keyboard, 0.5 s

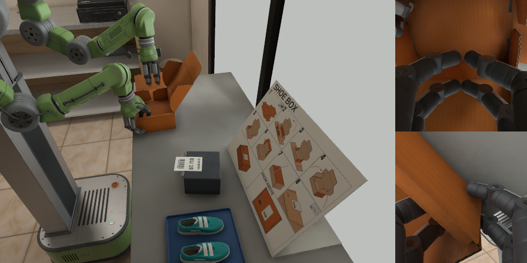R -241 635 815, 16 98 12, -50 19 -85, 12, tips 18 -14 143, 18 13 142, -18 13 144, -18 -7 141. L -195 513 963, 7 98 -17, -6 18 98, 3, tips 18 10 145, 18 -8 144, -18 -8 144, -18 8 144. Base. Camera 658, -1 63 78, 100 2 0

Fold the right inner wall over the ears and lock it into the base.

R> x11 L> d39 f25 s103 k3 q6 j4 x3 thumb 0 -2 2 index 0 1 3 middle 0 2 3 ring 0 -1 3
